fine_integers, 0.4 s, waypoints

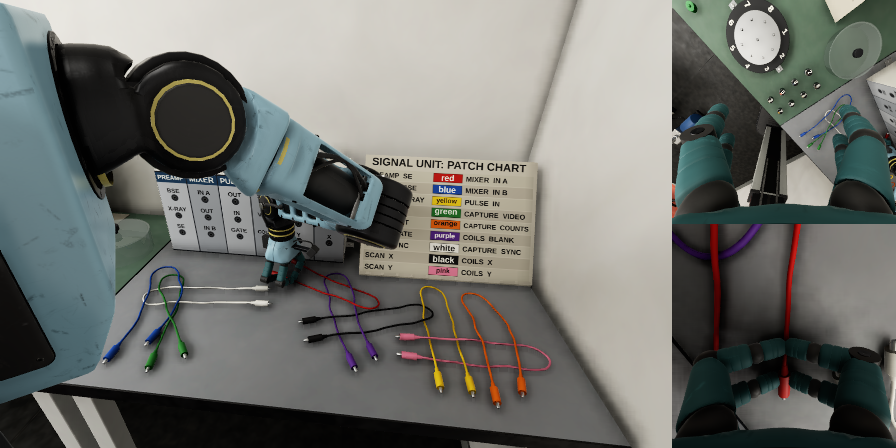R 373 -431 -9, -2 -2 -100, -59 81 0, 0, tips 19 -5 108, 19 7 108, -19 11 107, -19 -11 107. L 547 107 361, 0 0 -100, 29 -96 0, 112, tips 19 66 131, 19 -66 131, -19 -66 131, -19 66 131. Base. Camera -256 -198 520, 76 -44 -48, -49 -87 3
37268,-43078,-942,9654,-29583,172,0,1858,-482,10774,1857,700,10782,-1857,1124,10653,-1857,-1124,10657,54682,10703,36112,31063,4654,-54,11170,1857,6610,13104,1857,-6608,13104,-1857,-6608,13104,-1857,6614,13101,0,0,0

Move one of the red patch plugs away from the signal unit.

37214,-43076,428,9632,-29558,149,0,1858,537,9920,1857,-931,9461,-1857,-409,9472,-1857,422,9476,54738,10610,36116,31070,4656,-57,11170,1857,6610,13104,1857,-6608,13104,-1857,-6608,13104,-1857,6614,13101,0,7,1
